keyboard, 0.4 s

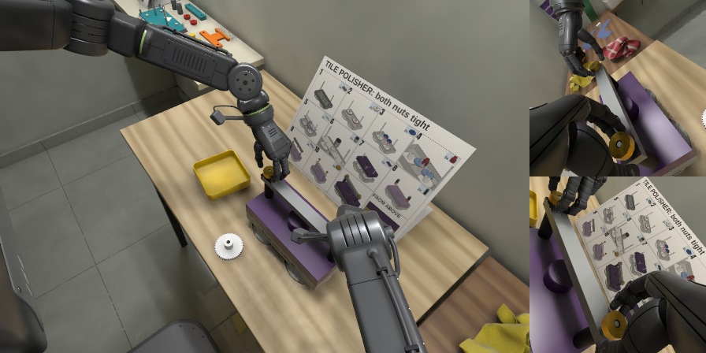R 145 554 287, 1 100 0, 33 0 94, 36, tips 13 15 104, 20 64 106, 5 64 105, -8 34 53, -18 32 48. L 11 555 455, -6 100 0, -69 -4 72, 36, tips 13 -15 104, 20 -64 106, 5 -64 105, -8 -33 54, -18 -32 48. Base. Camera 724, 0 79 62, 100 0 0

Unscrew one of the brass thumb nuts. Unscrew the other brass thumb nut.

R> d1 r1 i1 e27 ring 0 0 2 little 0 0 1 L> k2 e27 l1 ring 0 0 1 little -1 -1 1
